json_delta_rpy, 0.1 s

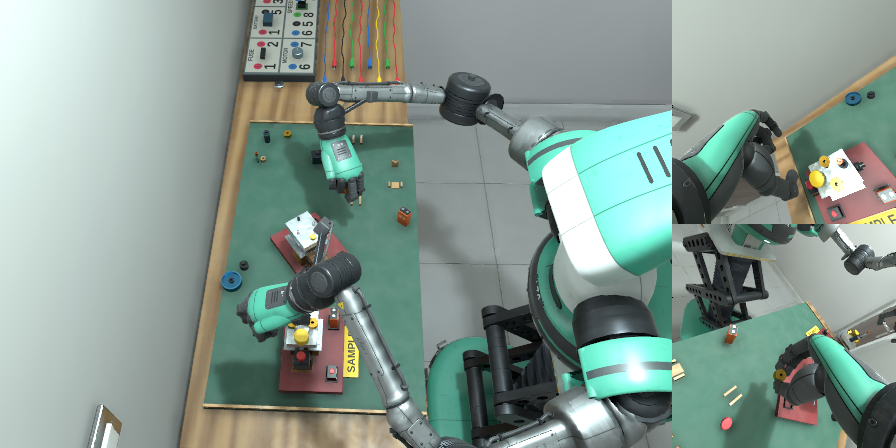R 480 -284 120, 0 1 -100, -41 91 1, 12, tips 15 34 124, 24 61 125, 6 60 125, -10 43 56, -22 42 51. L 606 80 213, 0 0 -100, -100 0 0, 38, tips 15 -10 114, 15 -83 115, 6 -43 74, -10 -41 66, -22 -39 60. Base. Camera 488 522 1157, 2 -57 -82, -100 -2 0

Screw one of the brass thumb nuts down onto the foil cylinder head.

{"right": {"position": {"x": 14.1, "y": 19.3, "z": 12.1}, "rotation": {"roll": -0.4, "pitch": 0.1, "yaw": 2.6}, "grip": 0.00, "index": {"index_x": 0.2, "index_y": -0.9, "index_z": 0.1}}}
